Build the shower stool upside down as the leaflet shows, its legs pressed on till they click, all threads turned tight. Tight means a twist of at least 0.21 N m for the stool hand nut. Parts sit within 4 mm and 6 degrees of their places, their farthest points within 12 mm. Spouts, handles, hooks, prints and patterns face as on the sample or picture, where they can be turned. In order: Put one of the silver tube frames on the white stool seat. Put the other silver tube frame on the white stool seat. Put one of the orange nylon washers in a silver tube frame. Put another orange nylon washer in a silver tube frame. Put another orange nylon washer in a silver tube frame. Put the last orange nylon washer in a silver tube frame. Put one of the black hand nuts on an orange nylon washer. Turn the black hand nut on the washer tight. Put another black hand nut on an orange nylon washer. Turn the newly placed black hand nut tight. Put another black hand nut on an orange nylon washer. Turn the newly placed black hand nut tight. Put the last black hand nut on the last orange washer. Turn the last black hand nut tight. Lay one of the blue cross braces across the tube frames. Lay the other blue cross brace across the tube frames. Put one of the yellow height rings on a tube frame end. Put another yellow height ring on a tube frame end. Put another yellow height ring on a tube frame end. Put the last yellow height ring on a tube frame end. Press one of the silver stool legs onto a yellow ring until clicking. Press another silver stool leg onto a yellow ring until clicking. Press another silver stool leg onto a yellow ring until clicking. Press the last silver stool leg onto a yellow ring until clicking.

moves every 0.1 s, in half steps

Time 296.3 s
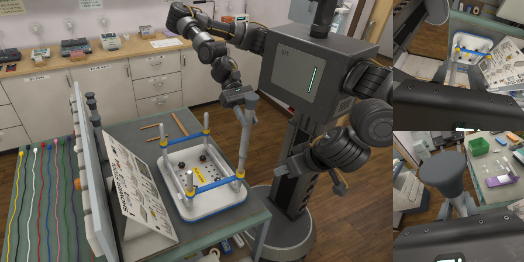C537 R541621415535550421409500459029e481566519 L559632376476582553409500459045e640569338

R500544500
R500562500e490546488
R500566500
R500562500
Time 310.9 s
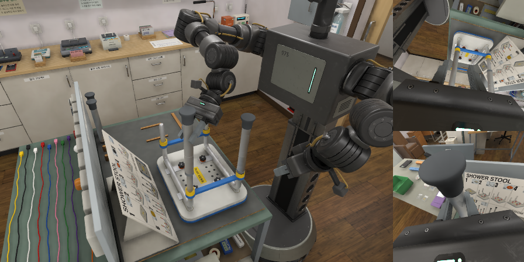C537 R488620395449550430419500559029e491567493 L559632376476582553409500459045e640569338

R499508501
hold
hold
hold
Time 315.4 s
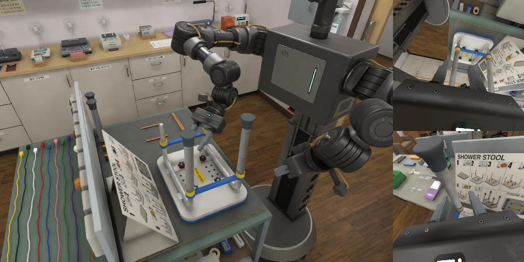C537 R492641413446550432421500562048e487578495 L559632376476582553409500459045e640570338

R434514608500514500500e465496579
R426514609500516500500e462504593
R424514605501516499500e463516605
R422514602500514500500e463522616
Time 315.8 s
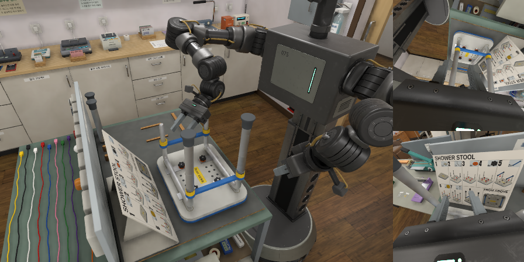C537 R478643434440550438428500569048e480579513 L559632376476582553409500459045e640569338

R421516599501514501500e471530628
R421516599500514500500e478534638
R420516598500514500500e488538642
R419518599500514500500
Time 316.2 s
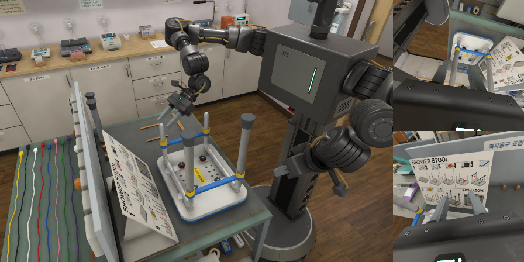C537 R462647453434550444435500576048e475585540 L559632376476582553409500459045e640570338

R418520596500514500500
R417522595500514500500
R417524592500514500500e525538617
R418526591499514501500e530530602
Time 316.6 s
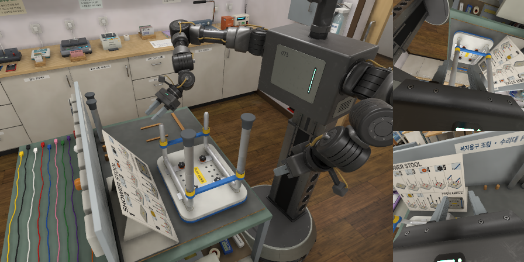C537 R446651472429551451443500582048e478594566 L559632376476582553409500459045e640570338

R418528588499514501500
R418530588500514500500
R415530588500514500500
R415534588500514500500
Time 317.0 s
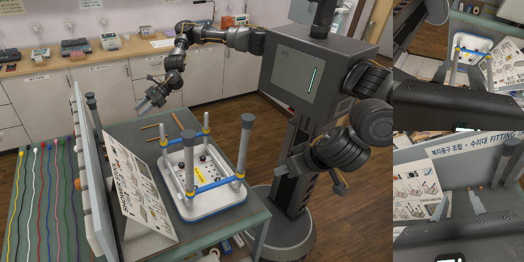C537 R429657489425551458451500587048e484598580 L559632376476582553409500459045e640570338

R415538585500514500500
R414538584500514500500e514510524
R414538584499514501500e509508514
R414540581499514501500
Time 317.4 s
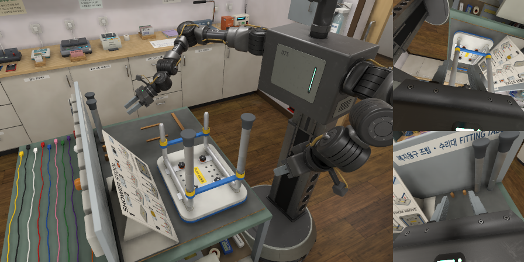C537 R412665506421550465460500591048e487601586 L559632376476582553409500459045e640569338

R414542581500514500500
R412540580500514500500
R411538578500514500500
R409538574501514501500
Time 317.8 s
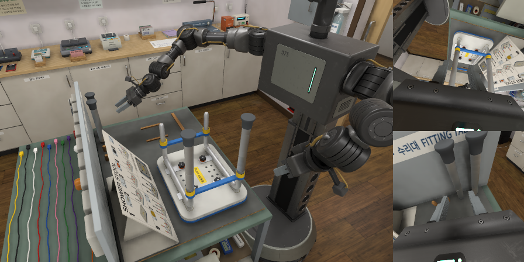C537 R394673522418550472468500595048e487605585 L559632376476582553409500459045e640569338

R406536566500514500500
R410532553500514500500
R422518528500510500500
R441508505
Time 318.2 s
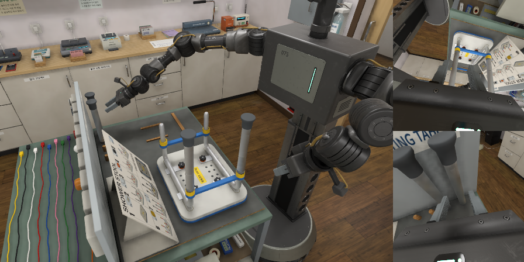C537 R377678531416550479475500597048e483610576 L559632376476582552409500459045e640569338

R467500494
hold
hold
hold
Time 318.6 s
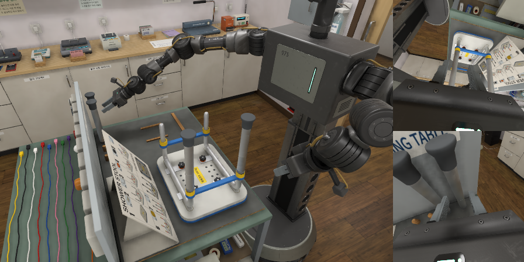C537 R375678530416550479476500597048e482612571 L559632376476582553409500459045e640569338

R497500497
R478502491
R461502483
R453500480
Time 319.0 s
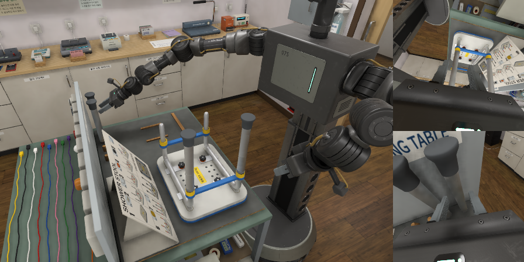C537 R370678528416550479475500597048e480613566 L559632376476582552409500459045e640569338

R453500483
R456500486
R461498489
R476498494
